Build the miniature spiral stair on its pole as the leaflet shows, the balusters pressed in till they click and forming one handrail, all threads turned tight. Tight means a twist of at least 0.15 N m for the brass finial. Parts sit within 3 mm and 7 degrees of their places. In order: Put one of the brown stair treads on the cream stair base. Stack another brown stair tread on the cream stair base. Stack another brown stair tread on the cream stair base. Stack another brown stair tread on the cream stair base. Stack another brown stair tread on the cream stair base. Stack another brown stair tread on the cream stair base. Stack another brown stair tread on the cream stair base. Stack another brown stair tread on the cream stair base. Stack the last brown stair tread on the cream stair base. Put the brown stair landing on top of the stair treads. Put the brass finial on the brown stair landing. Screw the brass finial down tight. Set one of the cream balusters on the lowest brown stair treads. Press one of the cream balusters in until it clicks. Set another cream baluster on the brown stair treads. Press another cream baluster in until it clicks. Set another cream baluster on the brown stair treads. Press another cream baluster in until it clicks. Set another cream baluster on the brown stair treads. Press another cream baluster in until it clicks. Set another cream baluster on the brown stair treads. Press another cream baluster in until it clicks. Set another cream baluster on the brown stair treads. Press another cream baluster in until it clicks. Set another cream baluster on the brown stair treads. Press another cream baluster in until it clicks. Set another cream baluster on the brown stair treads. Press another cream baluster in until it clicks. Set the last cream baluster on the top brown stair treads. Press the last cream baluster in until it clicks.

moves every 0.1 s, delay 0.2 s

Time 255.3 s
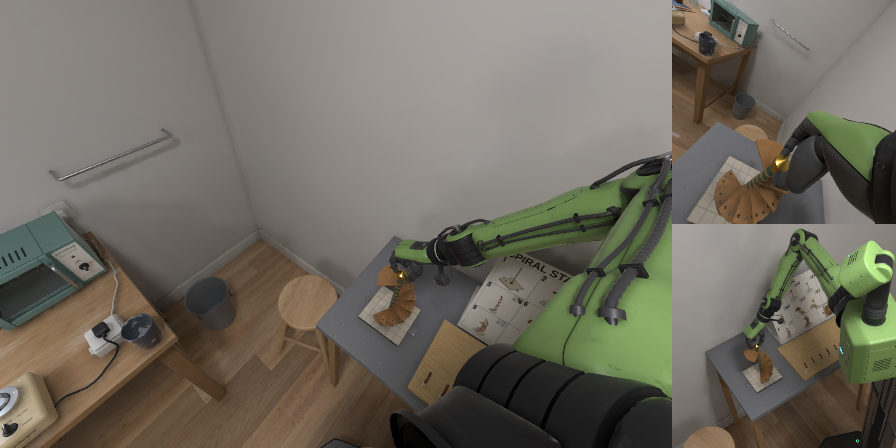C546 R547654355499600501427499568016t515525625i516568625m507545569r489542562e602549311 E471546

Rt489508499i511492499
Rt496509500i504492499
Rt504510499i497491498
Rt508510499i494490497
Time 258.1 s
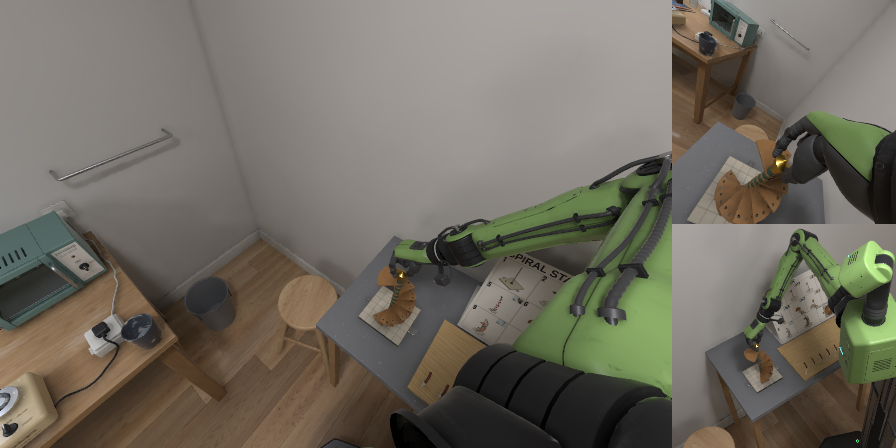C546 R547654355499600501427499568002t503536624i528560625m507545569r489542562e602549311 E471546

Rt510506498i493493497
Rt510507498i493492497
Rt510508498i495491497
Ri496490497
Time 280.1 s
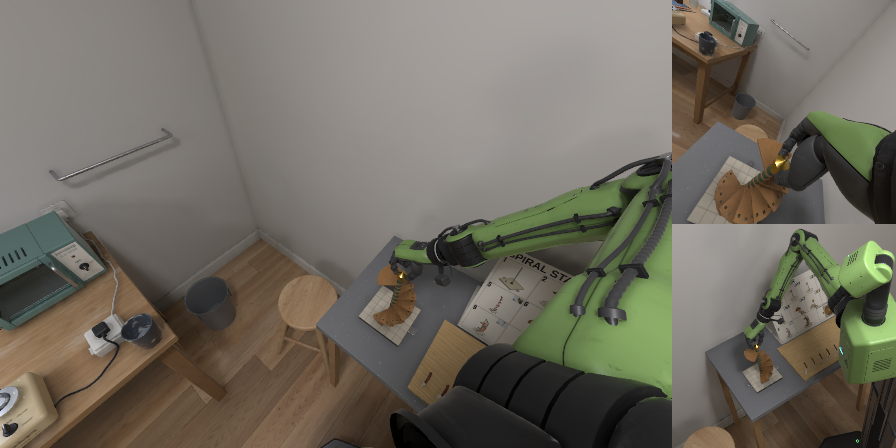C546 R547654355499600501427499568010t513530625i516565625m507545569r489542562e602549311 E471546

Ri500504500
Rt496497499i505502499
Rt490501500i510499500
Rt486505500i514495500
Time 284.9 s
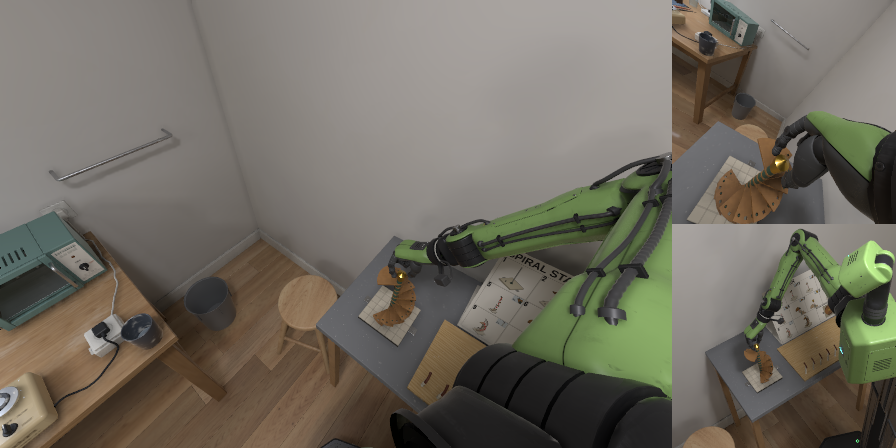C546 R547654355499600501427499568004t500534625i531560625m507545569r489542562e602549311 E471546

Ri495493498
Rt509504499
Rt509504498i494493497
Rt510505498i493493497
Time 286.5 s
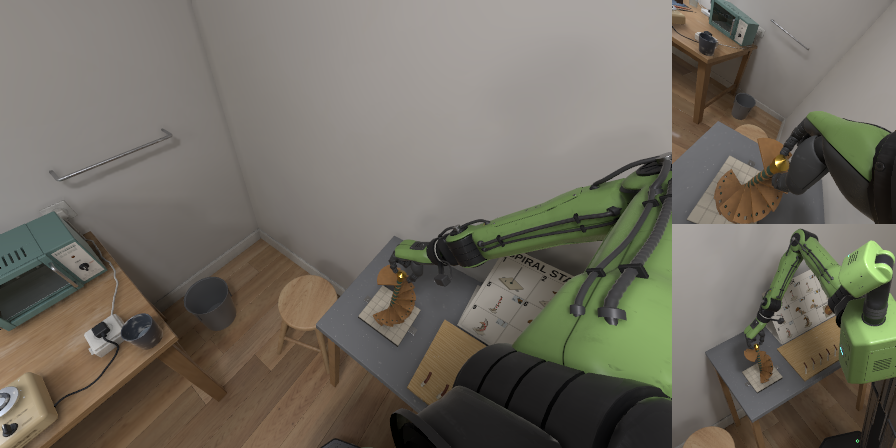C546 R547654355499600501427499568015t507527625i524567625m507545569r489542562e602549311 E471546

Rt501509499i500491498
Rt507511499i495490497
Rt508510499i494490497
Rt508505500i495492498
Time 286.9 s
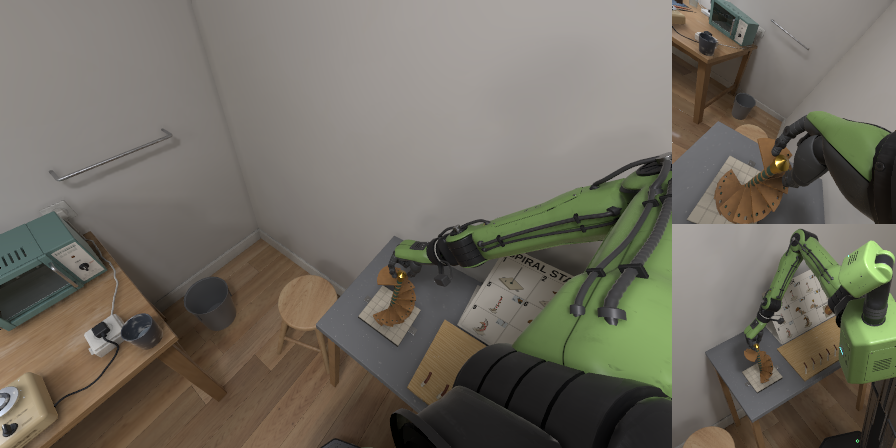C546 R547654355499600501427499568002t501535624i530560625m507545569r489542562e602549311 E471546

Ri495493498
Rt509504499i494493497
Rt510504499i493493497
Rt512504498i493493497
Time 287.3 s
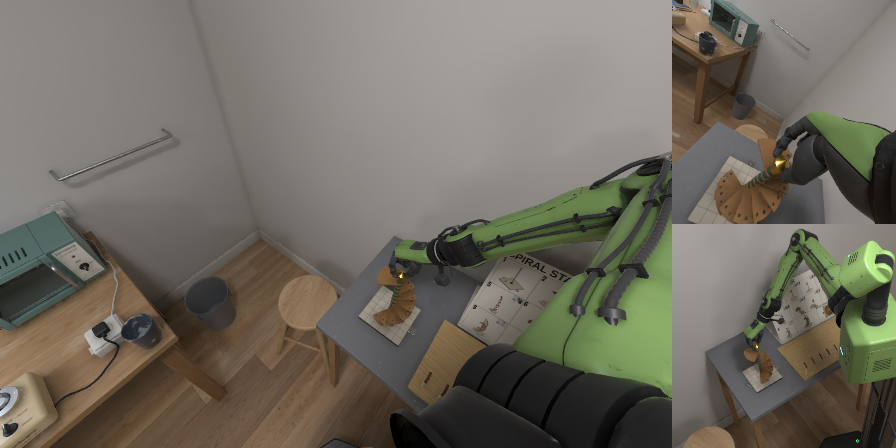C546 R546654355499600501427499568003t503535624i526561625m507545569r489542562e602549311 E471546

Rt512506498i493493497
Rt512507498i494492497
Rt511508498
Rt510508498i498490497
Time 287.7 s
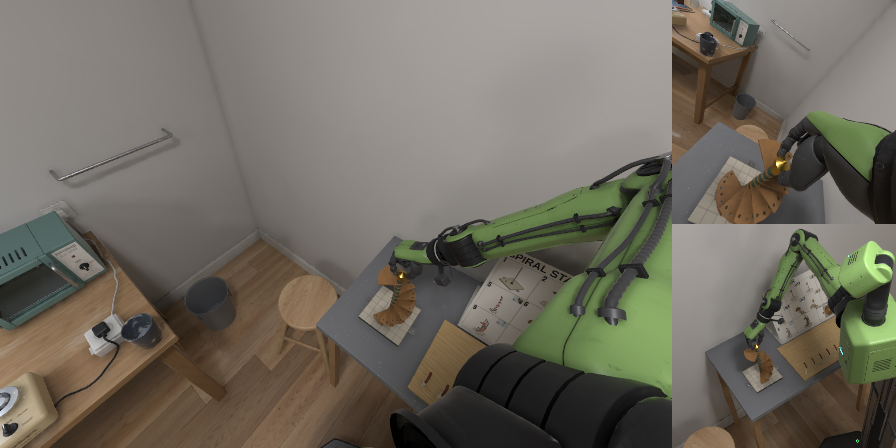C546 R547654355500600501427499568008t508532624i519564625m507545569r489542562e602549311 E471546

Rt506496500i498502499
Rt505493500i499505499
Rt502494500i501504500
Rt494497500i506501500
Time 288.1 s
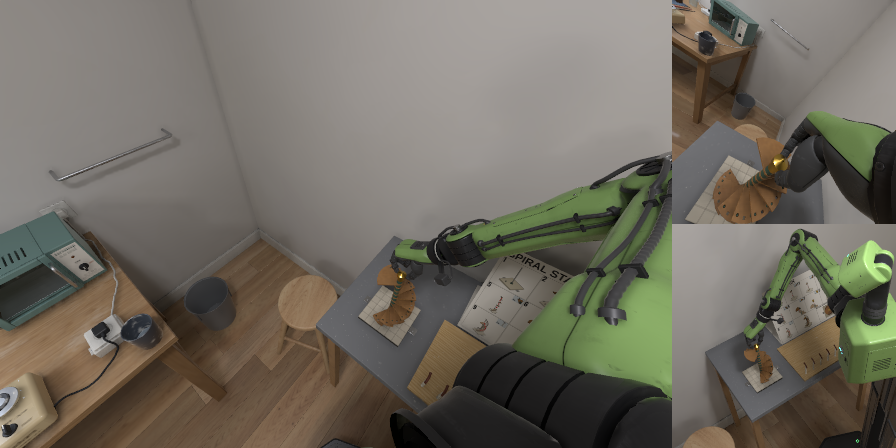C546 R547654355499600501427499568014t515527624i515567624m507545569r489542562e602549311 E471546

Rt488502500i512497500
Rt486506500i514494500
Rt490508500i510493500
Rt497509500i502492500
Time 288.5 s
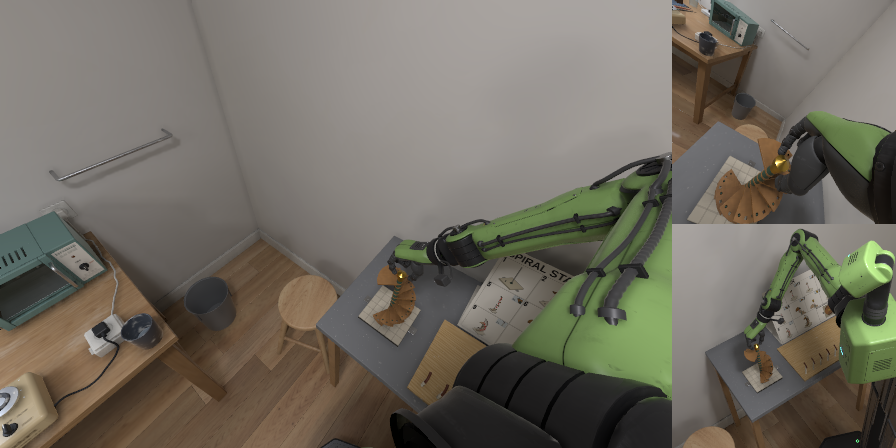C546 R547654355499600501427499568011t502528624i529565625m507545569r489542562e602549311 E471546

Rt505511499i496490498
Rt508511499i494489497
Rt509506500i495492498
Ri495493498
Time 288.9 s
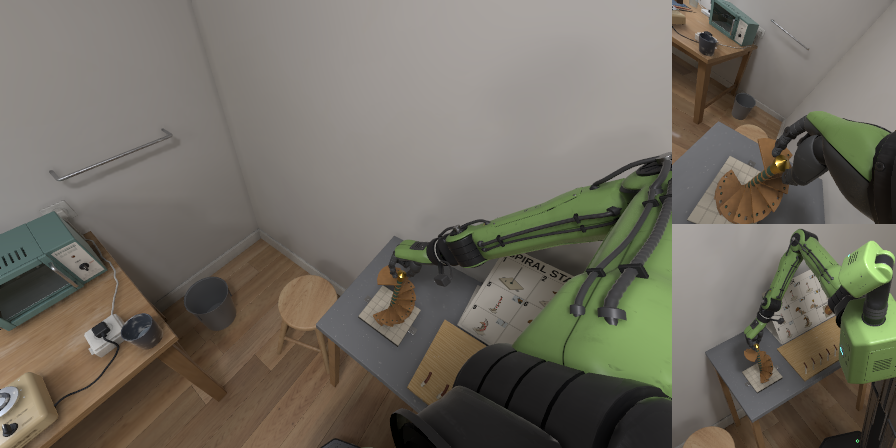C546 R547654355499600501427499568001t502536624i529559625m507545569r489542562e602549311 E471546

Rt509504499i495493497
Rt509504499i494493497
Rt511504499i494493497
Rt512505498i493493497
Rt513506498i494493497
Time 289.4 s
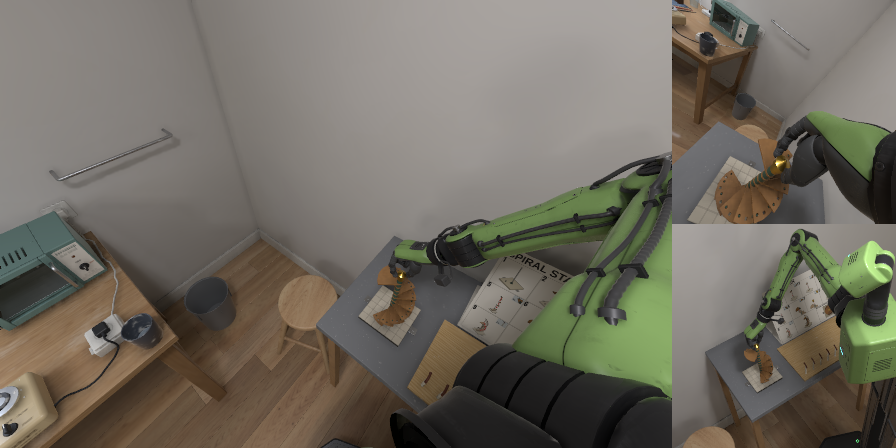C546 R547654355499600501427499568004t503534624i525561625m507545569r489542562e602549311 E471546

Ri494492497
Rt511508498
Rt507506498i499491497
Rt505500500i500498499
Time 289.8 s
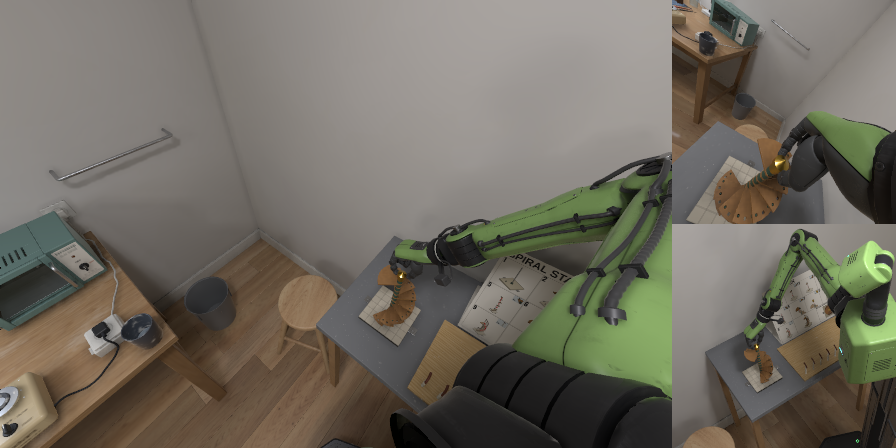C546 R547654355500600501427499568008t509532624i517564625m507545569r489542562e602549311 E471546

Rt504493501i500504500
Rt504493501i500504500
hold
Ri499501500
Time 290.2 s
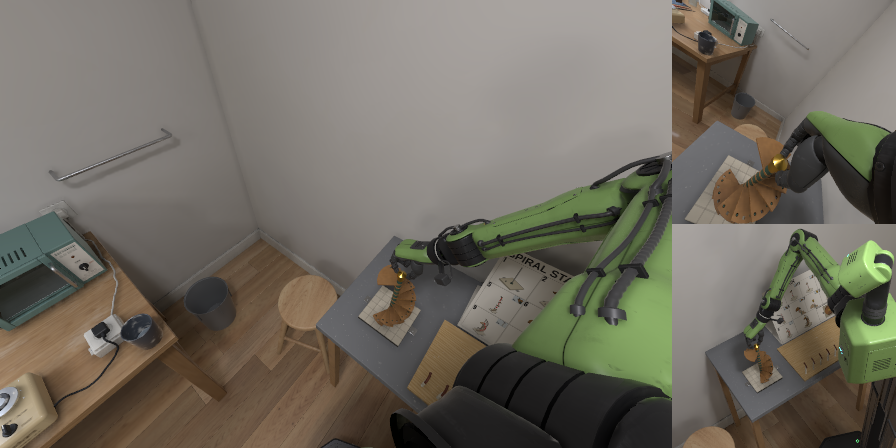C546 R547654355500600501427499568013t513528624i516567625m507545569r489542562e602549311 E471546

Rt501499500
Rt501500500i499500500
Rm500500501
Rm500499504r501499504
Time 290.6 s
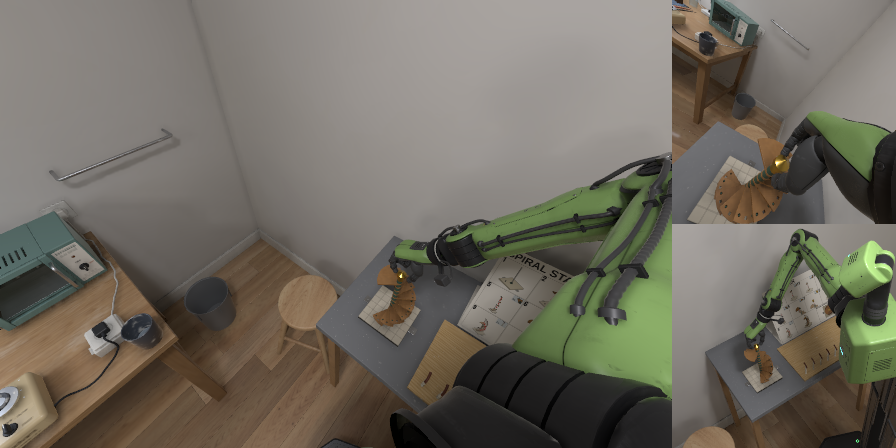C546 R547654355499600501427499568017t515525624i515569625m507545569r489542562e602549311 E471546

Rt500499500
Rt500505500i500496500m499499504r501499504
hold
Rt500505500
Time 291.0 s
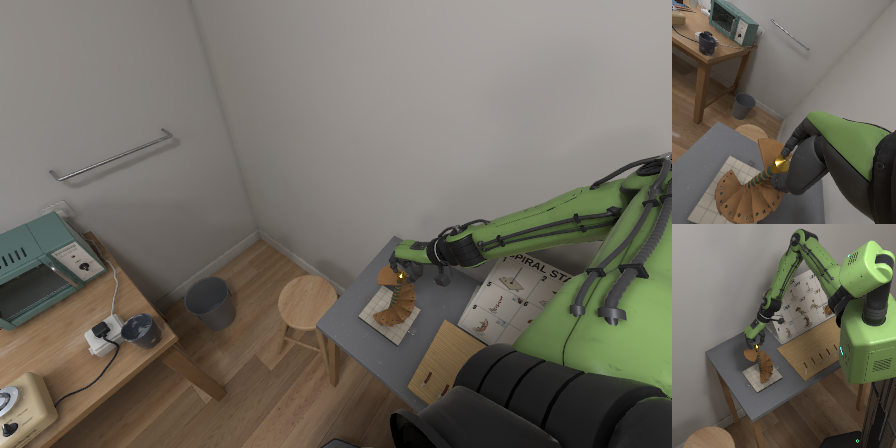C546 R547654355499600501427499568015t515526624i515568625m507544573r490541566e602549311 E471546

Rt500504500i500501500
Rt500502499i500497499
Rt501506498i501493498m500500498r500500498
Rt501510497i501488497m500500497r500500497
Rt501511497
Rm500500497r500500497
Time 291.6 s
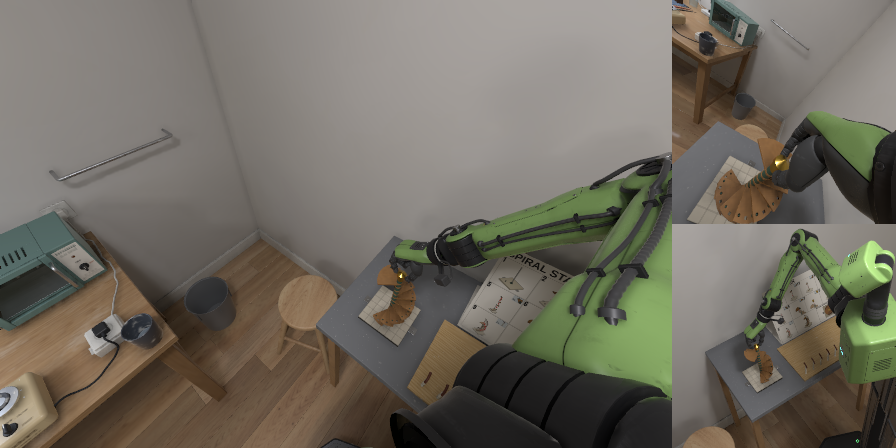C546 R547654355499600501427499568010t515530624i516566625m506544573r490541565e602549311 E471546

Rm500500497r500500497
Rm500500497
Rm500500497r500500497
hold
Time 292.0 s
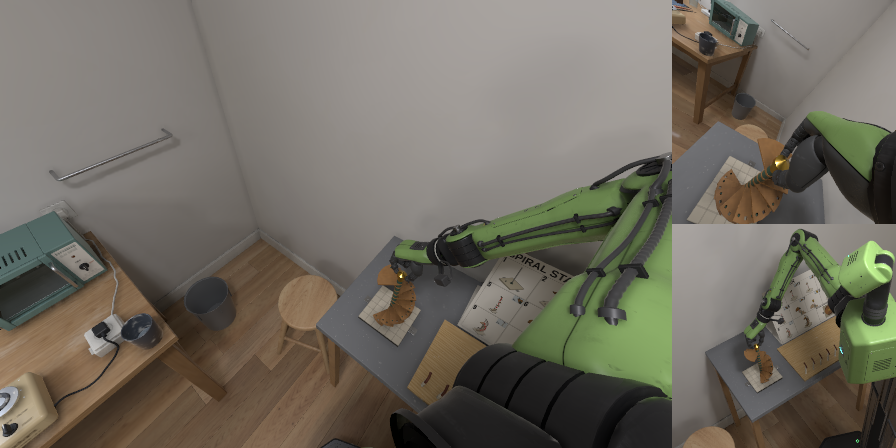C546 R547654355499600501427499568009t515530624i515565625m506544569r490541561e602549311 E471546

Rm500500497r499500497
hold
Rm500500497r500501498
hold
hold
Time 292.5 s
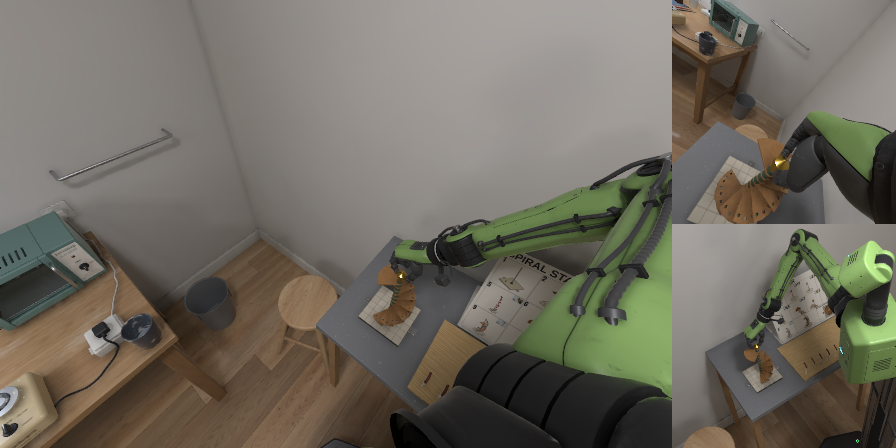C546 R547654355499600501427499568009t515530624i515565625m506544564r490542557e602549311 E471546

Rm500501498r500501499
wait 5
Rt501513497i502487497
Rt501505499i501496499m500500501r500500501
Rt500495500i500505500m500500502r500499502
Rt498495500i502505500m500500503r500499503
Rt492497500i507502500m500500503
Rt487502500i512497500r500500502
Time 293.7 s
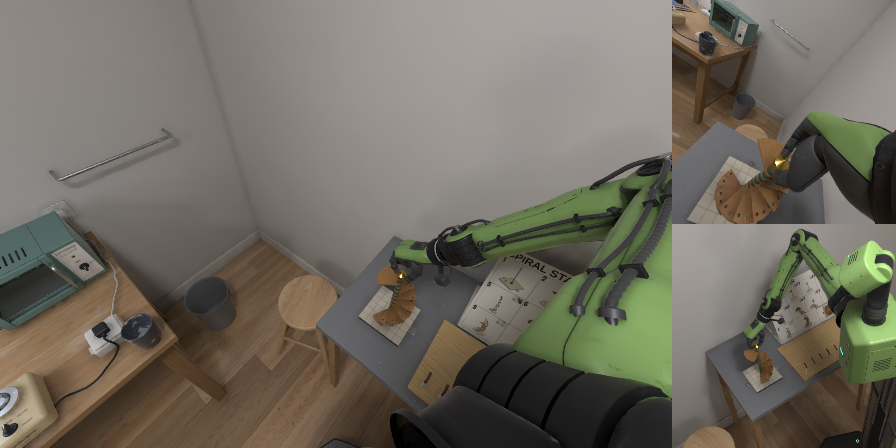C546 R547654355499600501427499568013t515529624i515568625m506545564r490542558e602549311 E471546

Rt485507500i513493500m500500502r500500502
Rt491508500i509493500
Rt499510500i501491499m500499502
Rt507512499i495489497r500500501
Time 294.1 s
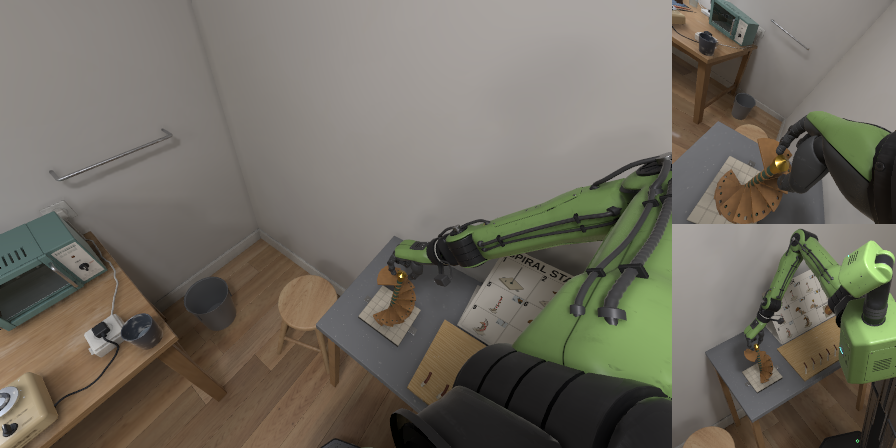C546 R547654355499600501427499568010t501530624i529565625m506545566r490541560e602549311 E471546

Rt510513498i493487496
Rt511507499i495491497
Ri495491497r500500501
Rt511506499i495491497
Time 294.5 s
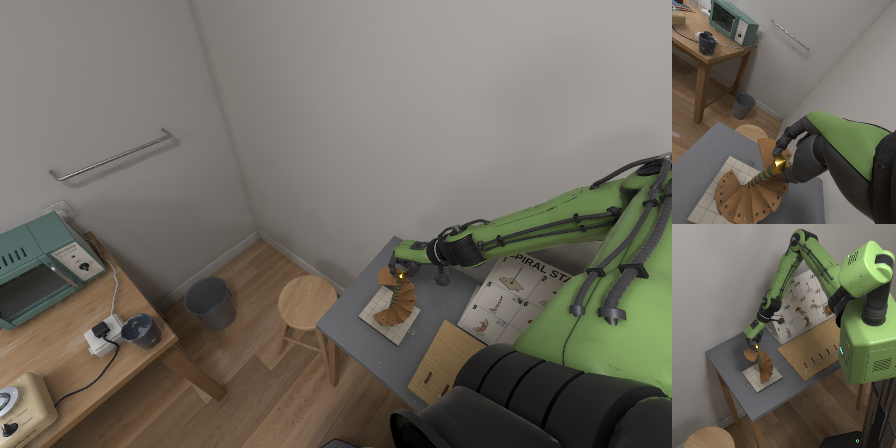C546 R547654355499600501427499568000t502537624i528560625m506544568r490541561e602549311 E471546

Rt512507498i494491496m500500501
Rt513507497i494491496
Rt514508497i493491496
Rt514508497i494490496
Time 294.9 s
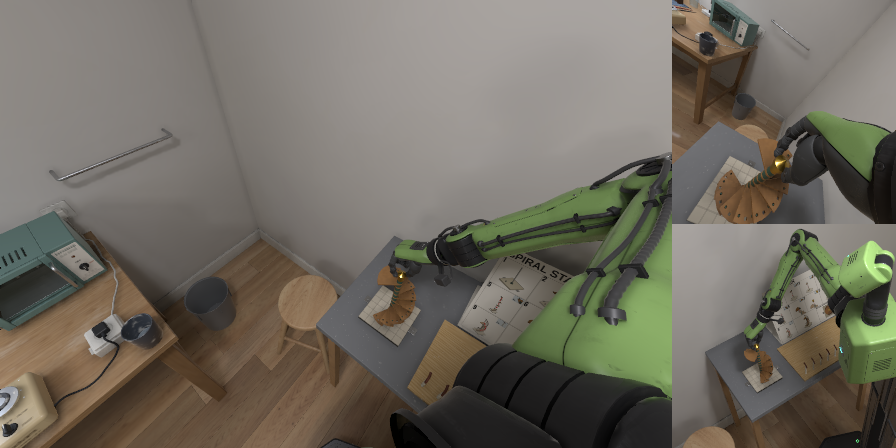C546 R547654355499600501427499568002t503536624i525562625m506544568r490541562e602549311 E471546

Rt514509497i495489496
hold
Rt507495501i497502500
Rt506491501i499506500
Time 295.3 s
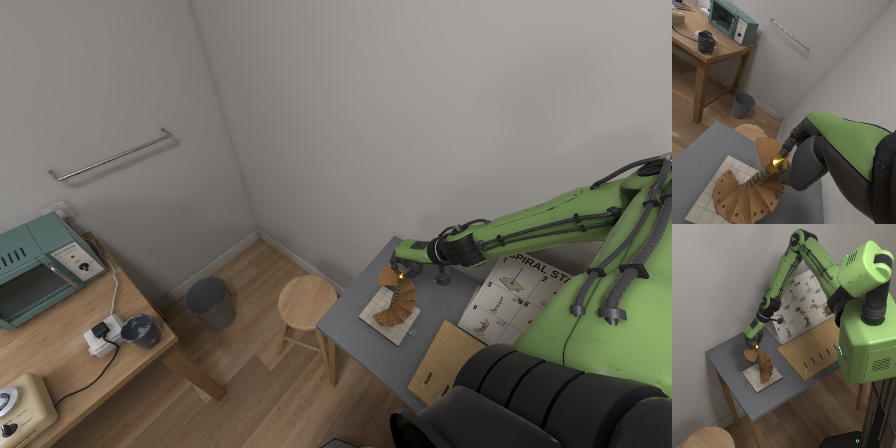C546 R547654355500600501427499568004t509535623i517564625m506544569r490541562e602549310 E471546

Rt505491501i500506500
Rt497496500i505503500
Rt489501500i510499500
Rt485506500i513495500
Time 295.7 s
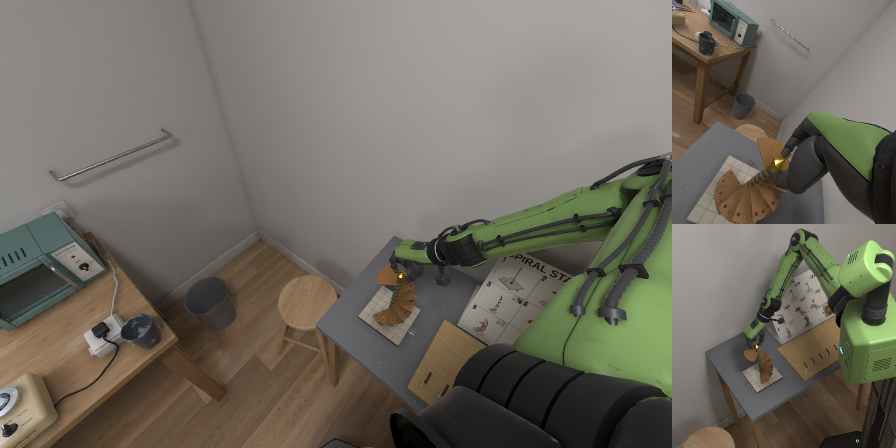C546 R547654355499600501427499568015t514526624i517569625m506544569r490541562e602549312 E471546

Rt488507500i512493500
Rt496509500i505492500
Rt505511499i498489498
Rt510513499i493487497
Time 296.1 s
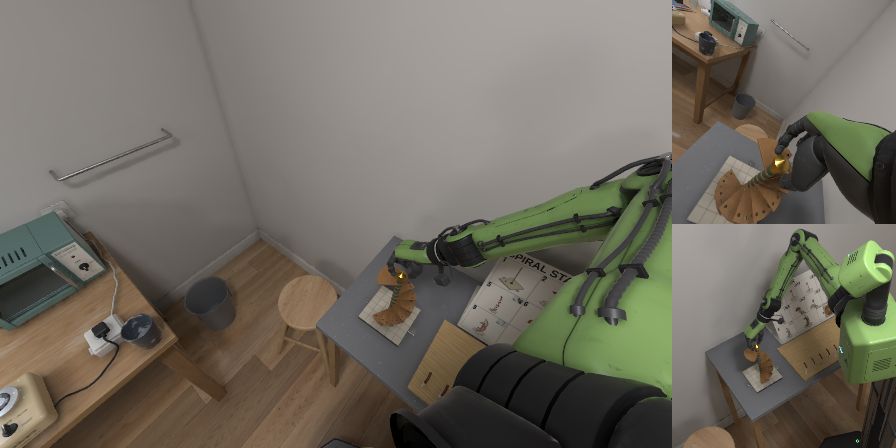C546 R547654355499600501427499568007t499532624i530564625m506544569r490541562e602549311 E471546

Rt511508499i494490497
Ri494492497
Rt511507499
Rt511507498i494492496
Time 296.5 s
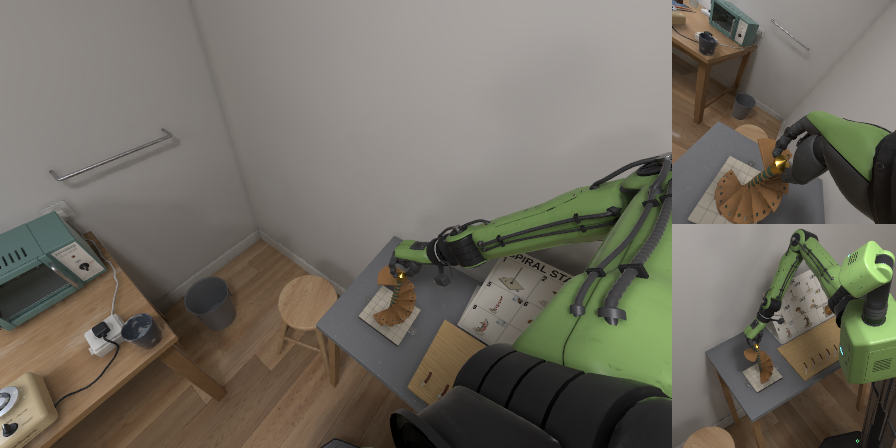C546 R547654355499600501427499568000t502537624i528560625m506544569r490541562e602549311 E471546

Rt513507498i494492497
Ri493491496
Rt514508497i493491496
Rt514509497
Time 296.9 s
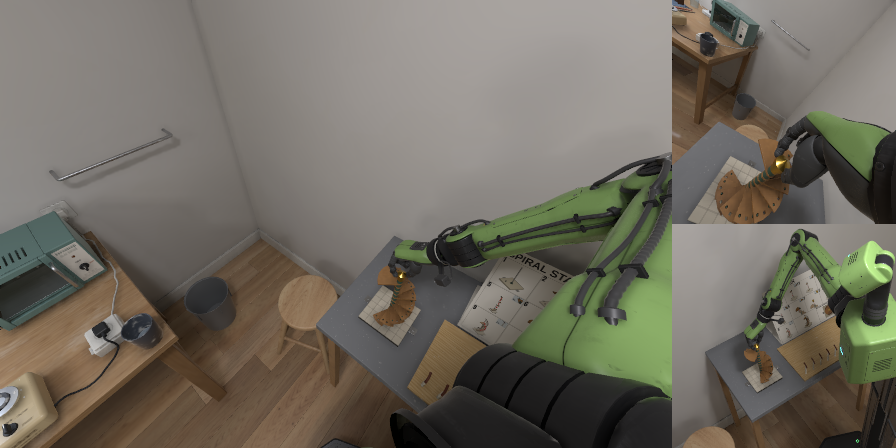C546 R547654355499600501427499568003t504535623i524563625m506544569r490541562e602549311 E471546

Ri497489497
Rt507496501i497502500
Rt506493501i498505500
Rt505491501i499506500
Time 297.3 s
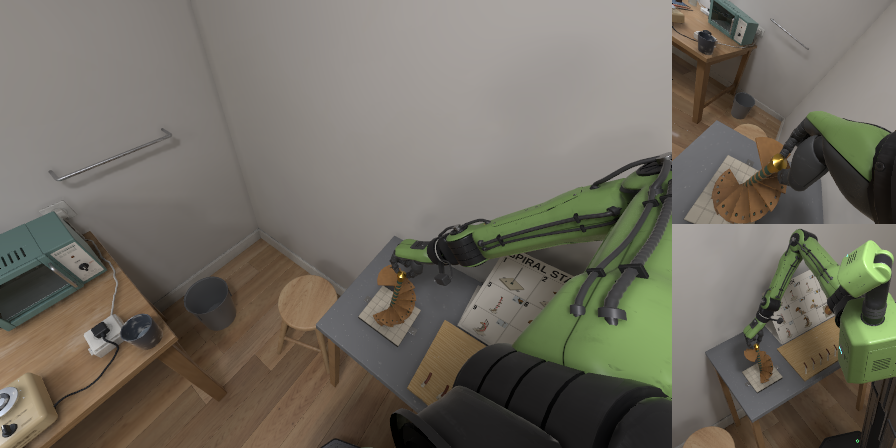C546 R547654355500600502427499568004t509535623i516564625m506544569r490541562e602549311 E471546

Rt500495500i503504500
Rt492499500i508500500
Rt487504500i513496500
Rt486507500i513493500
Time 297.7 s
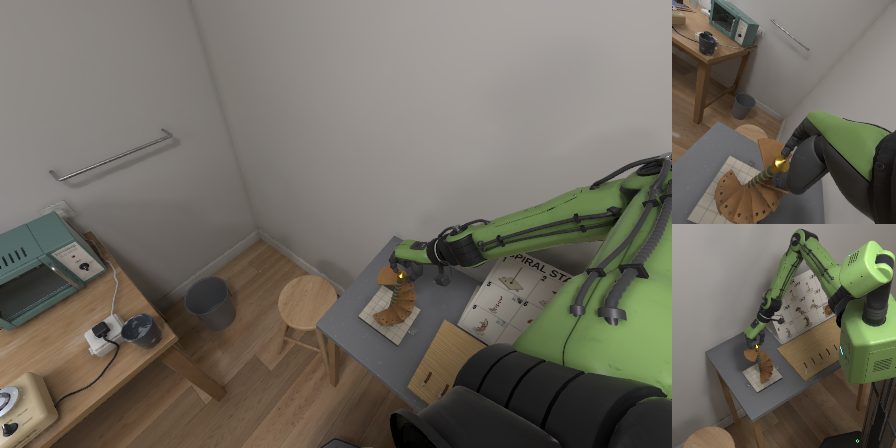C546 R547654355500600501427499568016t512526624i518570625m506544569r490541562e602549311 E471546

Rt492508500i508492500
Rt501510500i500491499
Rt508513498i494488497
Rt510513498i493488496
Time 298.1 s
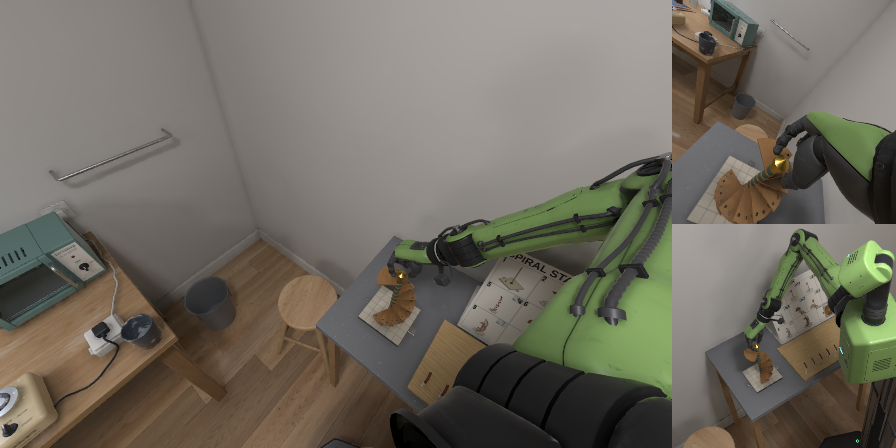C546 R547654355499600501427499568005t499533624i531562625m506544569r490541562e602549311 E471546

Rt510507499i495491497
Rt510506499i495492497
Rt511506499i495492497
Rt512507498i494492497
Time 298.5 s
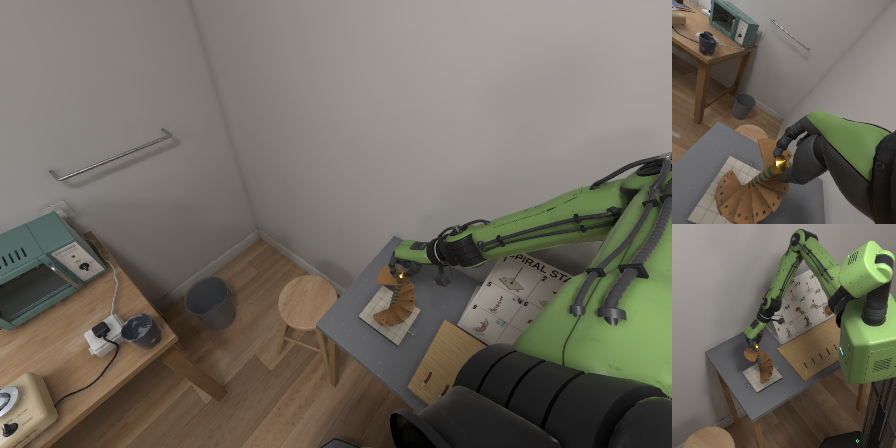C546 R547654355499600501427499568000t502537624i527560625m506544569r490541562e602549311 E471546

Rt513507497i494491496
Rt514508497i493491496
Rt514509497
Ri495489496
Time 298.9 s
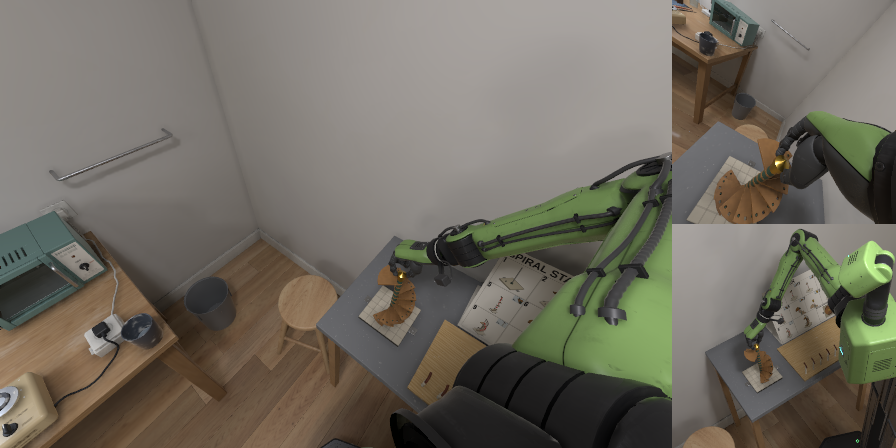C546 R547654355500600501427499568004t505534623i522564625m506544569r490541562e602549311 E471546

Rt512510497
Rt507494501i498503500
Rt506491501i500506501
Rt503491501i501506501
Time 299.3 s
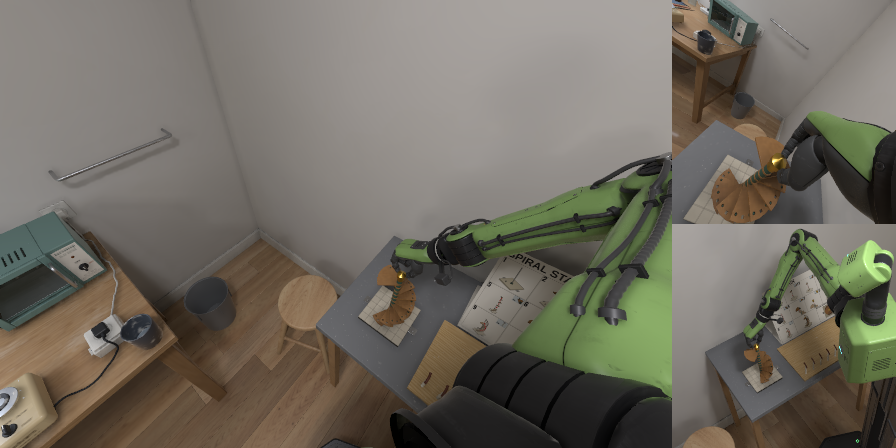C546 R547654355500600501427499568007t512532624i515565625m506544569r490541562e602549311 E471546

Rt495497500i506503500
Rt488502500i511498500
Rt486506500i514494500
Rt489508500i510493500
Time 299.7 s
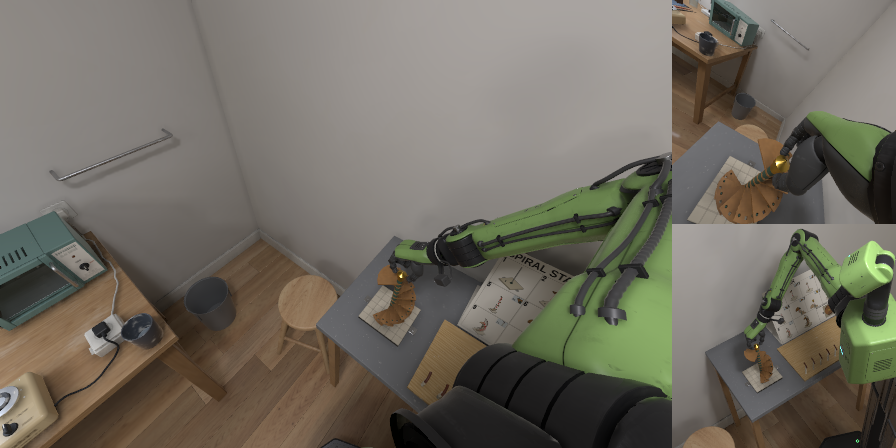C546 R547654355500600501427499568015t509527624i521569625m506544569r490541562e602549312 E471546

Rt498509500i503492499
Rt506512499i496489497
Rt510513498i493487496
Rt510507499i494491497
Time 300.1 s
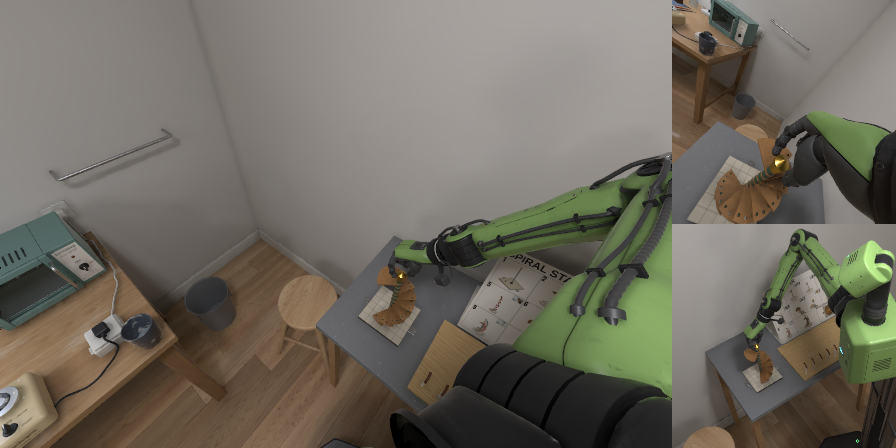C546 R547654355499600501427499568001t501536624i530560625m506544569r490541562e602549311 E471546

Rt510507499
Rt511507499i495492497
Rt511507498i494492497
Rt513507498
Rt514508497i494491496
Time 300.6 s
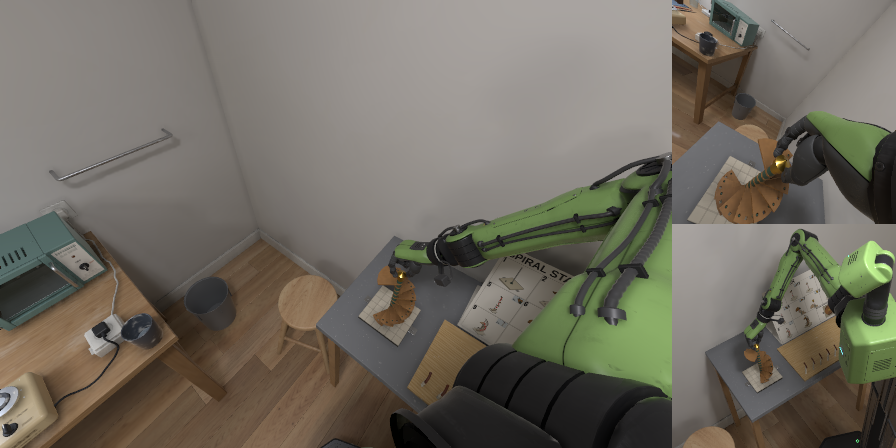C546 R547654355499600501427499568002t503536624i526561625m506544569r490541562e602549311 E471546

Rt514509497i494490496
Ri494489496
Rt512509497
Rt507495501i497502500
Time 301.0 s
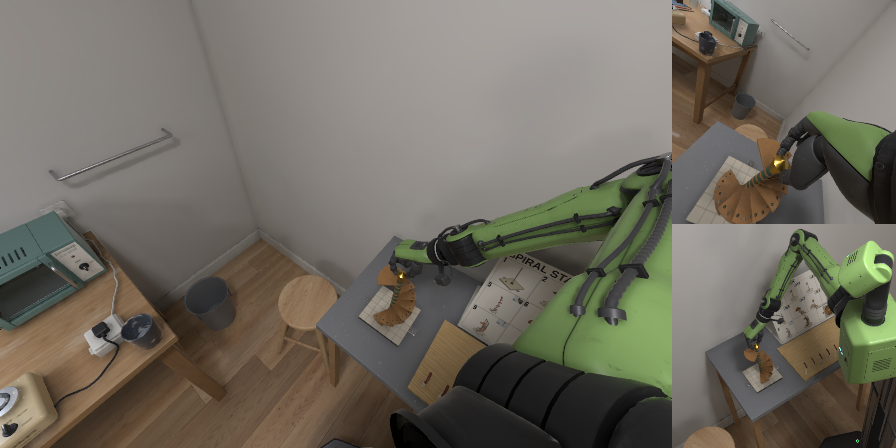C546 R547654355500600501427499568004t508535623i518564625m506544569r490541562e602549311 E471546

Rt506492501i499505500
Rt505491501i500506500
Rt499496500i504504500
Rt491500500i510500500
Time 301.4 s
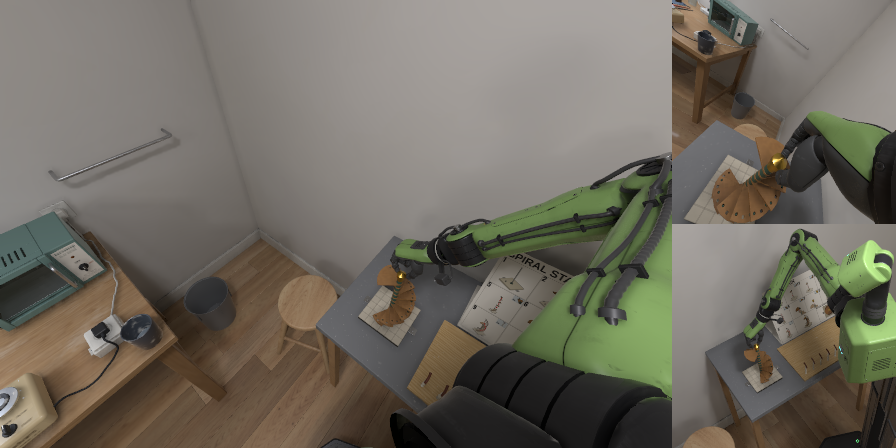C546 R547654355499600501427499568012t514529624i515567625m506544569r490541562e602549311 E471546

Rt486505500i514495500
Rt486507500i512493500
Rt494508500i506492500
Rt502511499i498490498
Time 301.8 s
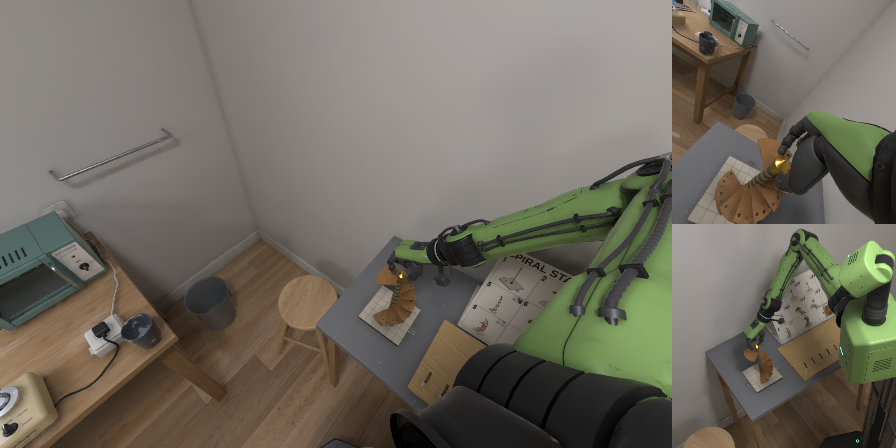C546 R547654355499600501427499568010t501530624i529565625m506544569r490541562e602549311 E471546

Rt509513499i494488497
Rt512509499i494490497
hold
Ri495492497
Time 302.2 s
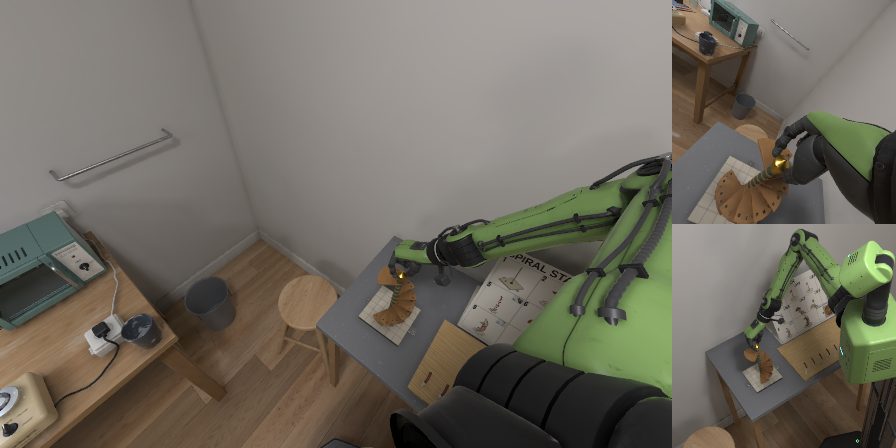C546 R547654355500600501427499568000t502537624i529560625m506544569r490541562e602549311 E471546

Rt511507498i494492497
Rt512507498i493492497
Rt513507497i493491496
Rt514508497i494491496
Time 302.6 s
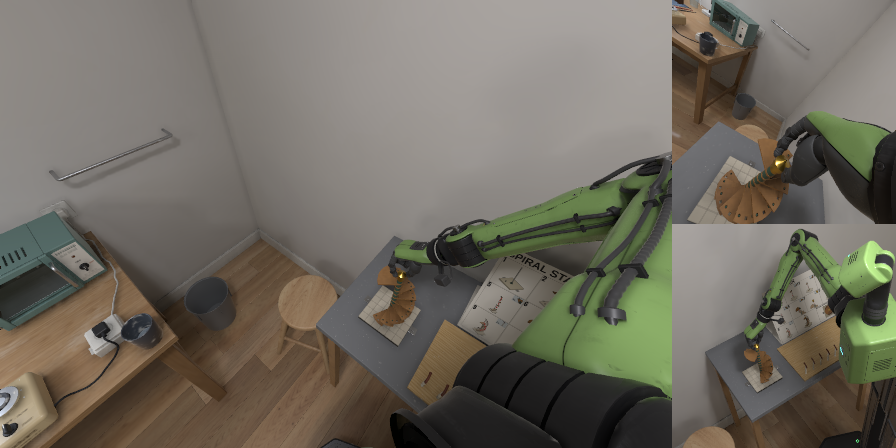C546 R547654355499600501427499568002t503535624i525561625m506544569r490541562e602549311 E471546

Rt514509497i495489496
Ri496489496
Rt508496501i496501500
Rt506494501i498504500
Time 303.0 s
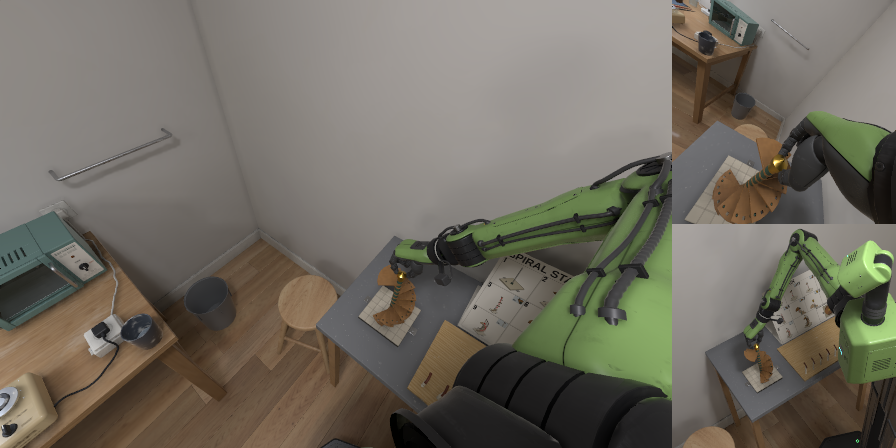C546 R547654355500600501427499568004t509534623i517564625m506544569r490541562e602549311 E471546

Rt506492501i500506500
Rt501495500i502504500
Rt493498500i507501500
Rt487503500i512497500
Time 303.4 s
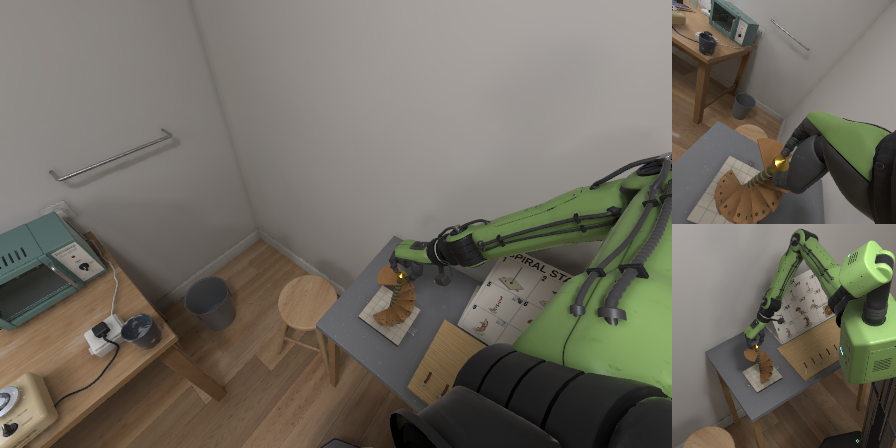C546 R547654355500600501427499568015t515527624i516569625m506544569r490541562e602549312 E471546

Rt485507500i513493500
Rt491508500i509492500
Rt499510499i501491499
Rt507512499i495489498
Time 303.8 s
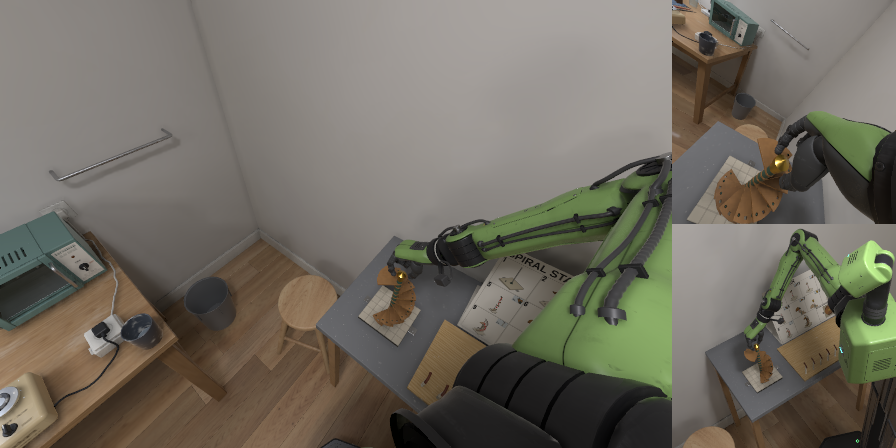C546 R547654355499600501427499568007t499531624i530564625m506544569r490541562e602549311 E471546

Rt510513498i493488496
Rt511507499i495491497
Ri495492497
Rt511506499i495492497
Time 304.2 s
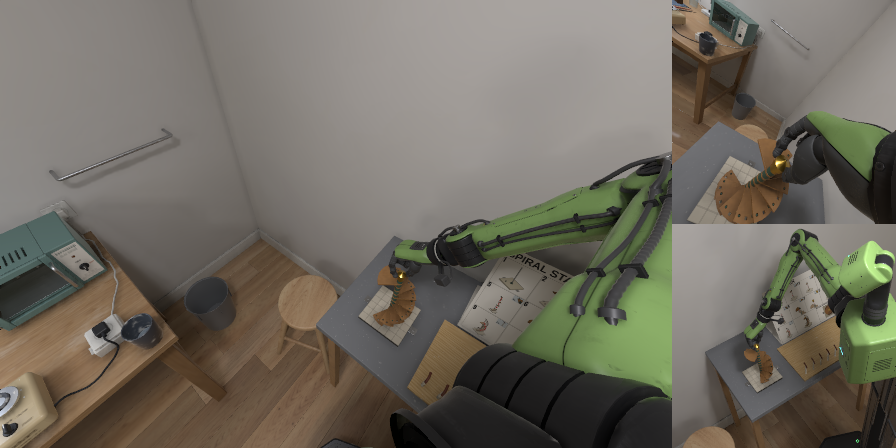C546 R547654355499600501427499568000t502538624i528560625m506544569r490541562e602549311 E471546

Rt512506498i494492496
Rt513506498i494491496
Rt514507497i494491496
Rt514509497i494490496
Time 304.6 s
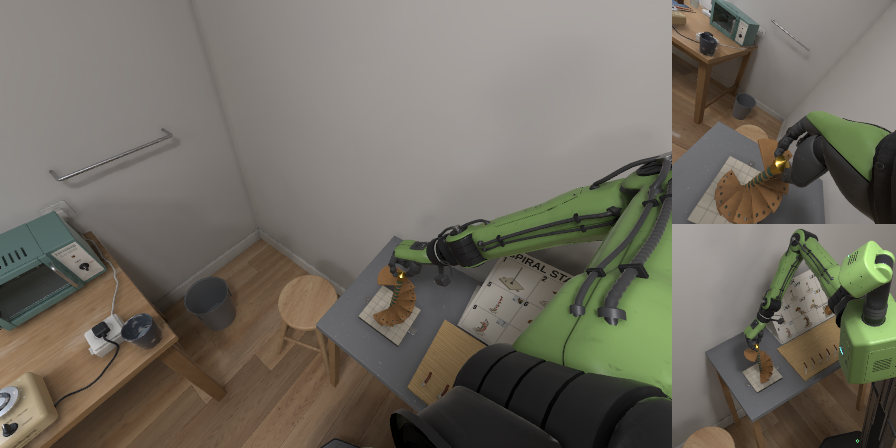C546 R547654355500600501427499568003t504535623i524562625m506544569r490541562e602549311 E471546

Ri495489496
Rt512510497
Rt507495501i497502500
Rt506491501i498506500
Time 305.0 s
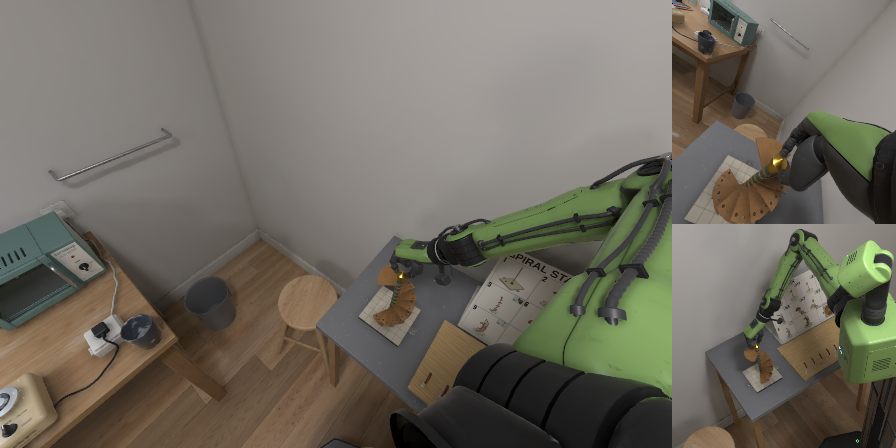C546 R547654355500600502427499568004t509535623i516564625m506544569r490541562e602549311 E471546

Ri500506500
Rt498496500i505503500
Rt490501500i511499500
Rt485506500i513494500
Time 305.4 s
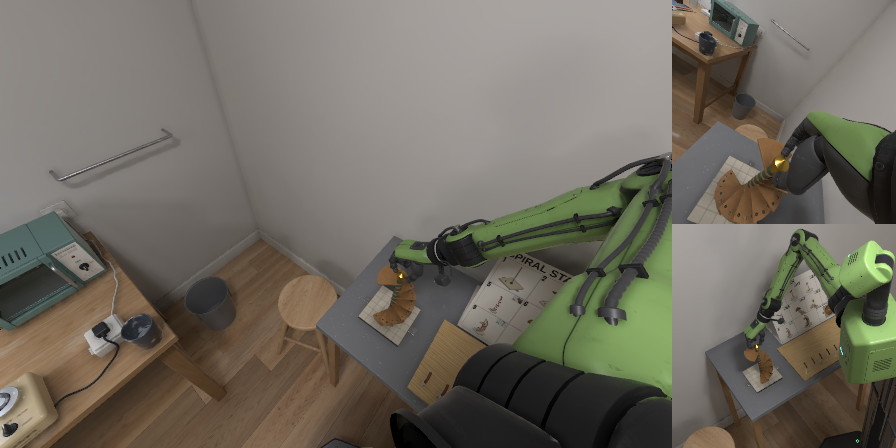C546 R547654355500600501427499568015t514526624i517570625m506544569r490541562e602549312 E471546

Rt487507500i511493500
Rt495509500i504492500
Rt504511499i497490498
Rt510513499i494487497
